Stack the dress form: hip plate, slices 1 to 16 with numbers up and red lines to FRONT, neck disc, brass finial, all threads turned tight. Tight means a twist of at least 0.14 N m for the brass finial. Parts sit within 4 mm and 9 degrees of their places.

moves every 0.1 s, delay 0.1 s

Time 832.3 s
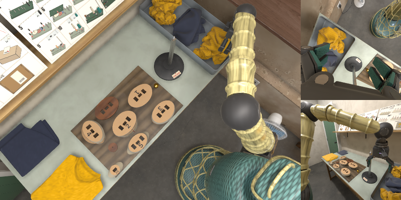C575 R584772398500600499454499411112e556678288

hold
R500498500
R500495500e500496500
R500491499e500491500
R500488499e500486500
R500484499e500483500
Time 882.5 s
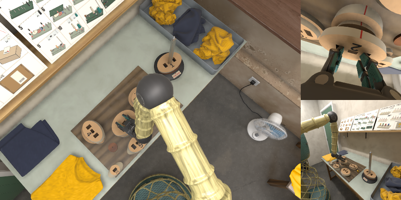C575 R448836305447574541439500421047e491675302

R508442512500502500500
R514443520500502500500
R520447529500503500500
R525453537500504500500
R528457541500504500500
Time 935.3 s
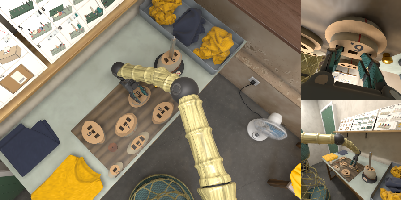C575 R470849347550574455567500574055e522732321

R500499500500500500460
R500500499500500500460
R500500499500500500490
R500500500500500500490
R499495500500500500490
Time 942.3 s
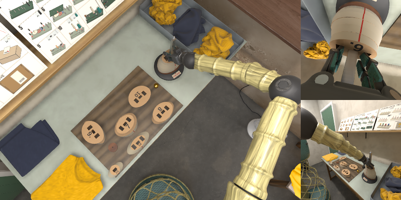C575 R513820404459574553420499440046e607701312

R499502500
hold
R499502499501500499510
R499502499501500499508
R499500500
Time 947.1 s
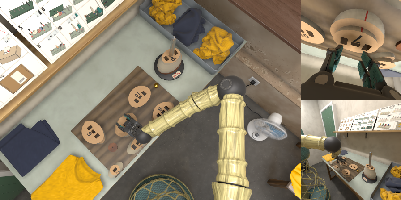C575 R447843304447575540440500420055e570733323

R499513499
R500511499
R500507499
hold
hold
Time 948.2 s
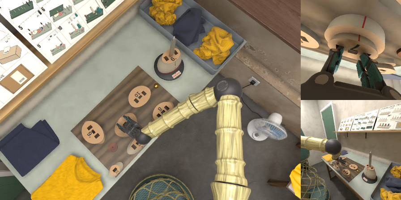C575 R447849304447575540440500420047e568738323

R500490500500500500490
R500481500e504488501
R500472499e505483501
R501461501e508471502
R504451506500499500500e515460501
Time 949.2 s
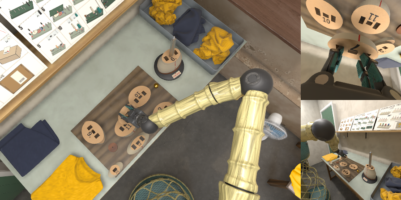C575 R455812314444574537444500417046e584708321

R529458536e538455479
R529459535e534458478
R530459535500503500500
R530458536500505500500
R530459536500506499500e522463477
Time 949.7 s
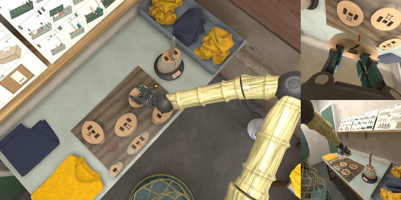C575 R471790334443574537445500416046e605686310

R529459536500508499500e519465477
R529460536500510499500e517469478
R530461538500511499500e514473479
R530463540500511499500e512476481
R529468543500511500500e508481485
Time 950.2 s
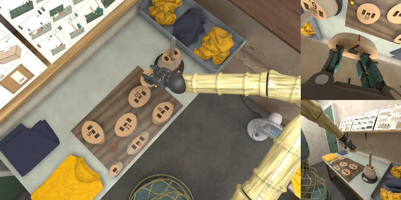C575 R487768354451574545433500426046e616669297

R529473546500510500500e504484489
R529479549500508499500e501488493
R529484552500507499500e498493497
R528490553500505499500e496498501
R526495553500503500500e495504506
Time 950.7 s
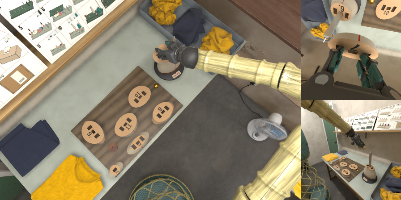C575 R503756381458575552422500437046e618661292

R523499548500502500500e495508508
R519500541e497511508
R513502529501501500500e498511507
R508504518
R504504509
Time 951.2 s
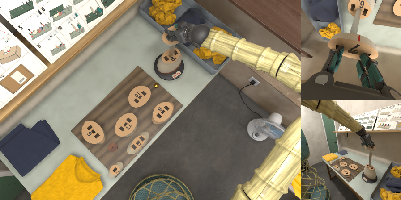C575 R513757403459575553421500439046e616666295

hold
hold
hold
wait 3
R499499498
hold
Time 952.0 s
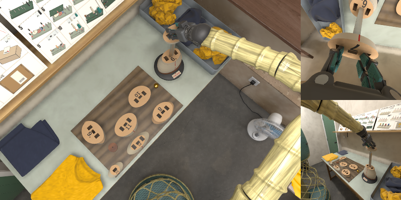C575 R514757405459574553420500439046e616667296

hold
hold
R500506500
R500513500
R500516499
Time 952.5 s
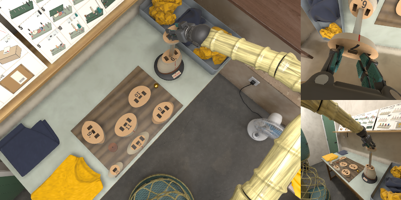C575 R514759405459574553421500439046e616667296

R499516499
R499513499
R500510499
R500510499
R499513499
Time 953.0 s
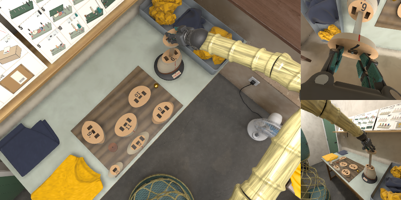C575 R514767404459574553421500439046e614669299

R499520500
R499528500
R499537499
R499544499
R499549499e495529514
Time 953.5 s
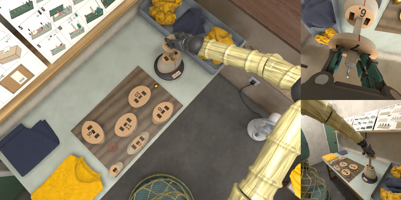C575 R514782404459575553421500439046e610673302

R500550499e500537513
R500548499e502540511
R500544499501500500500
R500535499
R500526499
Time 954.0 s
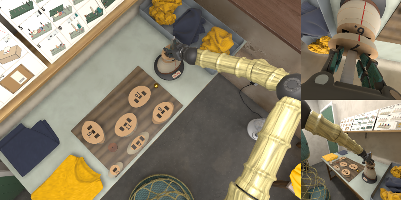C575 R513808404460575553421500439046e609691309

R499516499
R500510499500501500500
R501504499
R500501499
hold
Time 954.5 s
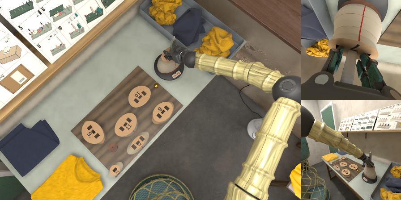C575 R514815404460574553420500440046e609699310

hold
R499501500500500500510
R499501500500500500508
hold
hold
R501496497
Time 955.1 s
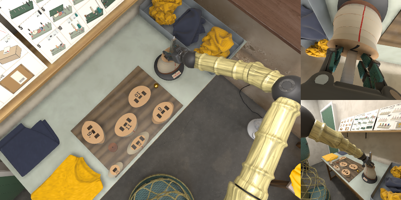C575 R513815404460574553420500440055e609699311

R504491493
R507485489e514491491
R510479485e520489487
R514473478e527485481
R517466471499499499500e533481475
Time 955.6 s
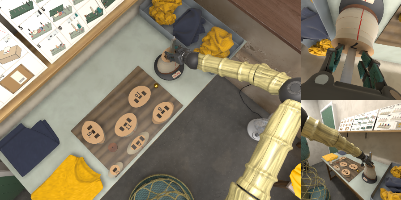C575 R517810400460574553420500440055e615696307

R514474464498505499500e533494476
R505492460498516499500e526512484
R497506464498525499500e508518498
R495510472498528499500e493514508
R494512476498529499500e482508515
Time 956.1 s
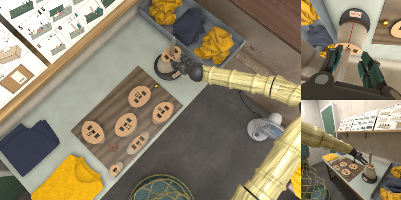C575 R522801381472576558409500458055e629696298

R494512476498529500500e474505519
R493511475498529500500e469503521
R493511475498530500500e465503522
R493511477498530500500e465503521
R492512477498529500500e462505521
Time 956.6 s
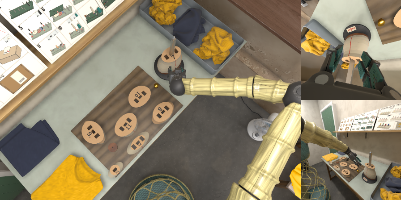C575 R520807368506579561401500511055e616699307

R492512477499529500500e464507519
R493511477500529500500
R494510478500529500500
R493510478500530500500
R493510478500530499500
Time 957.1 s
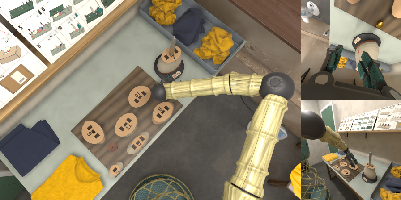C575 R517813356536580548421499561055e598703316

R493511478500529499500
R493510479500529499500e475517509
R494510479500529499500e480518507
R494510480500529498500e481518506
R494510480500529498500
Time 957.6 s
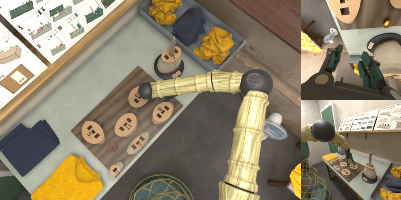C575 R514818345557579522465500593055e584710321

R493509480500529498500
R494509480500529498500
R494509480500528499500
R494509480499528499500e491501502
R493510480499529499500
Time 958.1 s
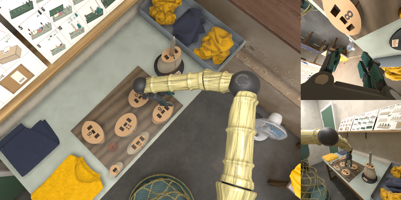C575 R511823335564577492514500599055e578719323

R492511481499529499500
R494517481499526499500
R495524483499521500500
R496527487499514500500
R497523494500507500500
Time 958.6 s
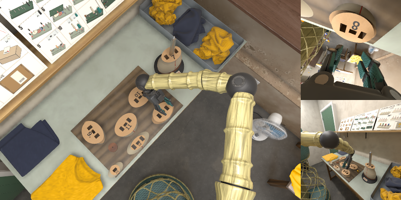C575 R507832323552575458563500577055e577725323

R499515498
hold
hold
hold
hold
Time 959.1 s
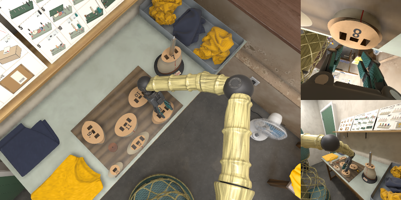C575 R507839322549574455568500573055e576729323

R498507499
R497515498500499500500
R497518498
R498516500
R499514500
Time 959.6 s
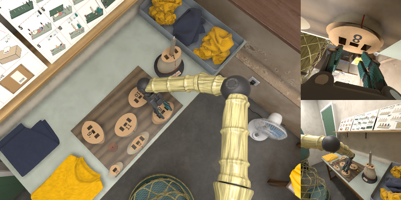C575 R506844321549574455567500574055e573731323

R500511499e499510499
R500506499
hold
hold
hold
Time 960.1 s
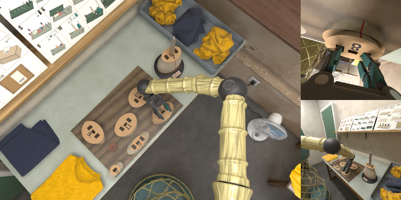C575 R506849321549574455567500574055e572735322

R499499500500500500460
R499500500500500500460
R500500500500500500460
R500500499500500500490
R500497499500500500490
R500490499500500500490
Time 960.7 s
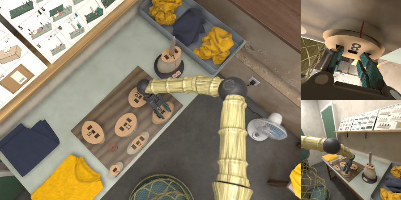C575 R506849321549574455567500574047e572735322

R500480500
R500470500
R499459501500496500500
R500450503500489500500
R500449505499482499500e502470501
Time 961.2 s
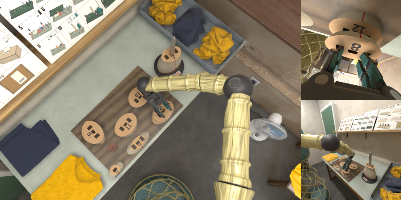C575 R506839321549575456567500574047e575727323

R500456507499477499500
R501463509500474499500e486463502
R501467511500473499500e483455501
R500468512500473499500e481452499
R501468513500473499500e486459497
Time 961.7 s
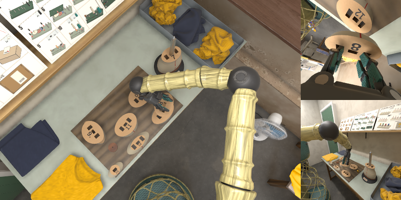C575 R507814326563575481528500596047e573707323

R501468516500474499500
R501470517500474499500
R501471518500473499500
R501471518501473500500
R501471517501474500500
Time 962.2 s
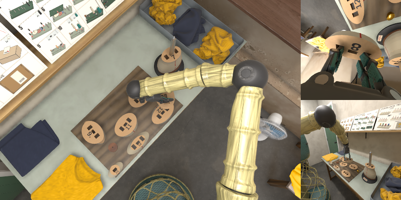C575 R508797335565574514478501598047e571689321

R501470517500474500500
R501470517500474499500e524480489
R501471518500474499500
R501472518501473500500
R501472518501473500500
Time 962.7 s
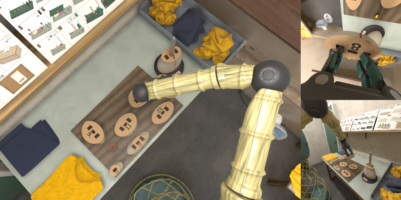C575 R508781345550574544433501575047e583677315

R502473519500474500500
R502474521500474500500e540494482
R502476523500474500500e543499481
R503478525500474500500e542502480
R503480527500473500500e543505479
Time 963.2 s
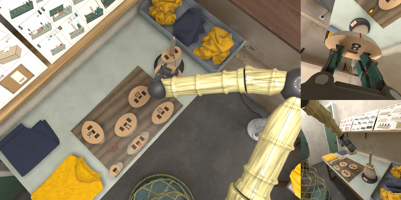C575 R509767356522575563406501533047e603671305

R502481528501473500500e540508480
R502484528501474501500e537511481
R503487529500474501500e532513483
R504491531499473500500e528512485
R504493532500473500500e521510488
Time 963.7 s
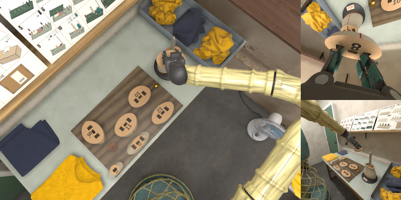C575 R510758372489575566401501483047e623675295

R504495536500475500500e513508493
R504497541499477500500e501499499
R504499544500482501500e489489504
R504498543501490501500e484490508
R504500535
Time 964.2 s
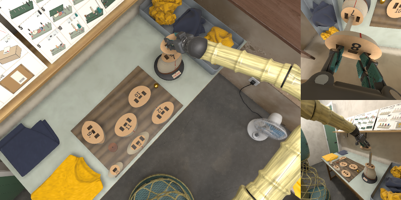C575 R512756393462575554419500442047e626676293

R503504523500500500500
R502505513
R500502505
hold
hold
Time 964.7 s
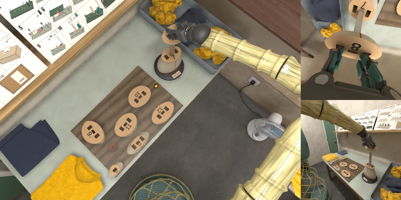C575 R514757405460574553420501439047e621676297

hold
R499507500
R500514500
R500517500
R500515500
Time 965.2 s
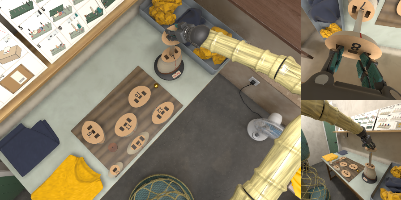C575 R513759404460574553420501440047e621676298

R499513499
R500511499
R499514499
R499520499
R499529500
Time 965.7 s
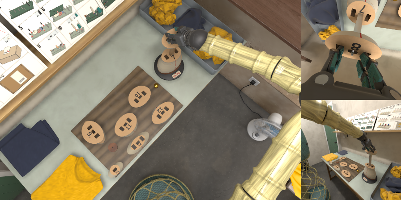C575 R513767405460574553420500440047e619679299

R499538499
R499546499e493520511
R499550499e492524512
R500549499e493525511
R499545499e494526510
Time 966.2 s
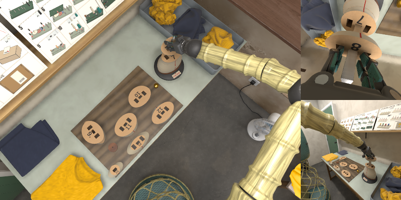C575 R513788405460575553420500440047e615687305

R499536499e495523508
R499527499e497518505
R500517499e499513503
R500510499
R499504499
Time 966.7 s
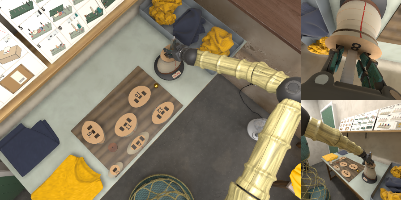C575 R513808404460575553420500440047e612698309

hold
R499501499
hold
R499502499500500500510
R499501499500500500508
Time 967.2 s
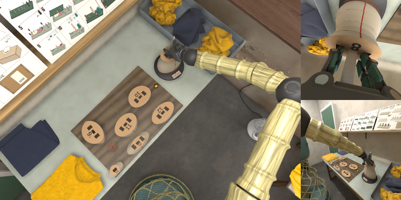C575 R513810404459574553420500440047e612698309

R499500500
hold
R500498499
R503494496
R507488491
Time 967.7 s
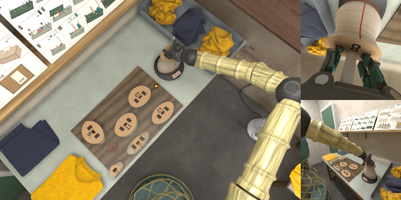C575 R513810404459575553420499440055e612699309

R509480486
R512474481e526490482
R516467475500500499500e533489476
R516464469
R493477465498499499500
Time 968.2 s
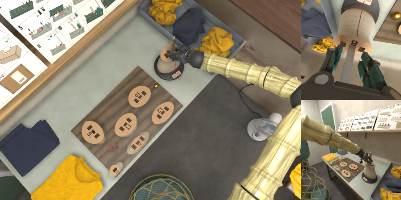C575 R518801397460574553420500440055e624694301

R467496463497499498500
R451509465496500497500e475496517
R446515465495500496500e468500522
R447515463495499496500
R450514462495499496500
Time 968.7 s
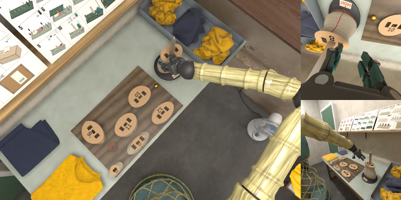C575 R504796377463579549420500439055e620691303

R451515462495499496500e457496522
R451517462495500496500e456499521
R450516461495504497500e451503521
R450514461496510498500e447507521
R453513462498519500500e442512520
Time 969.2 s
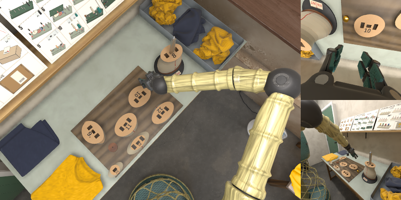C575 R480804358469585542420501440055e595690315

R456513465499526500500e437516519
R458514467500529501500
R459514467502529501500
R460513466503529501500
R459512467504529500500e424521502
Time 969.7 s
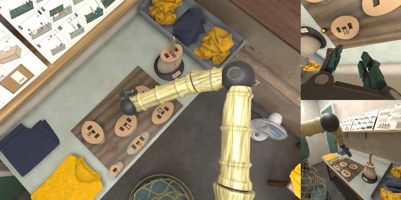C575 R454813336492586550401500483055e560698324

R460512467504529499500e426526498
R461513467505529499500
R461513468506529499500
R461513467505529498500
R460512466505528497500
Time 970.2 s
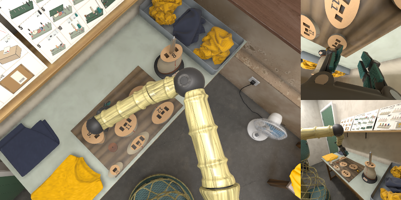C575 R433820318522582553408500538055e519712321

R459514465505526497500e435535474
R456515463504518497500e440534471
R456517463503509497500e443525468
R464523469502503498500e448510468
R474528479e462508474
